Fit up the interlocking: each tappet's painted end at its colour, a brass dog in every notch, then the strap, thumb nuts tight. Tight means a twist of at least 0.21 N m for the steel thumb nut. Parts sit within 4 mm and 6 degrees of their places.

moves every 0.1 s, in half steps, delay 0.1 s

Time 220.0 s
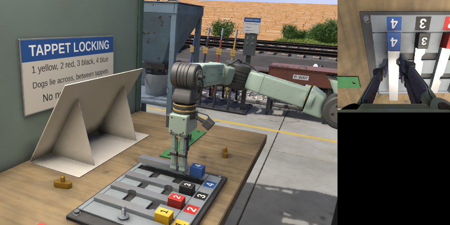C516 R516602464501600500457500410026e564549540

R500502502
hold
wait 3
R500492500
hold
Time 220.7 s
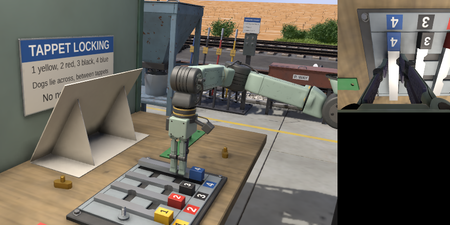C516 R516603464501600500457500410026e564549540

hold
hold
R501496498500498500500
R501498496
R499500496502498501500
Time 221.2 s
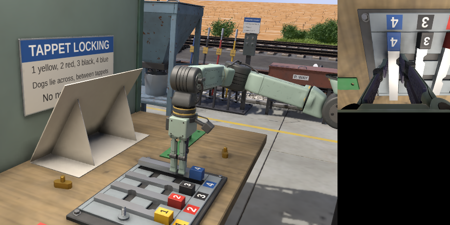C516 R516603463501600499457500409026e564550540

R500500498
R500500500
R500502500
R500504500
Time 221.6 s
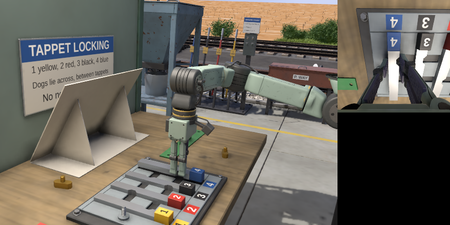C516 R516604463501600500458501409026e564550539

R502504500
R502504500
R500506500
R500504500
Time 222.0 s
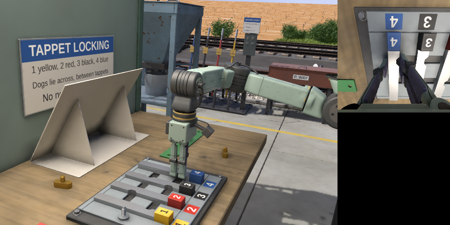C516 R516606463500600501458501409026e564551539

hold
hold
R500500500500500498510
R500500500500500498509
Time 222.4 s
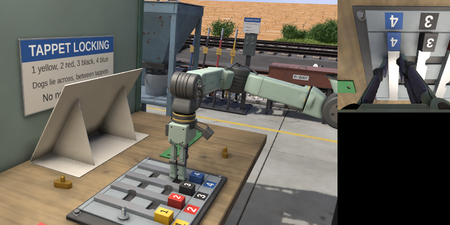C516 R516606463501600500458501409026e564551539

hold
hold
hold
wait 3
R500502500
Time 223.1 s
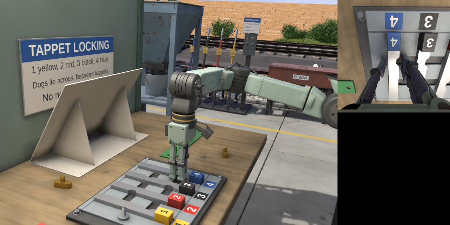C516 R516606463501600500458501409035e564551539

hold
hold
hold
R500480500
R500454502
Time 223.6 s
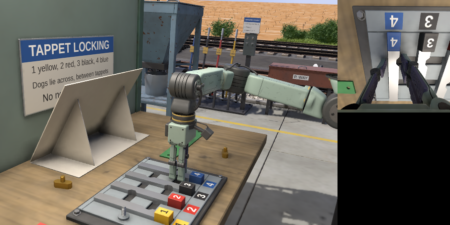C516 R516606463502600500458501409035e564551539

R495430512499510502500
R488416524499522502500
R478422543501540504500
R467436558501556504513
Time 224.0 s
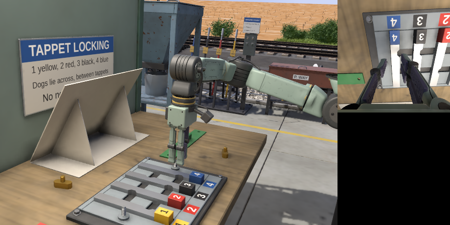C516 R514591467500600500447499415035e567542541

R463448565500564506500
R464454567500566506500
R462458568498566507500
R464462567498564507500
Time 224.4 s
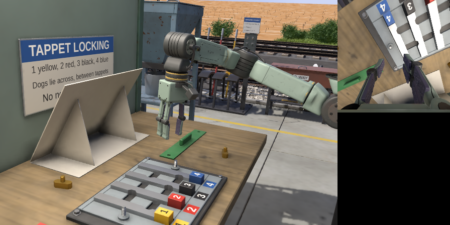C516 R507579481496600500414496449048e571536545

R462462570498566507500
R462462570497564505500
R462462568495564505500
R463462565494564508500
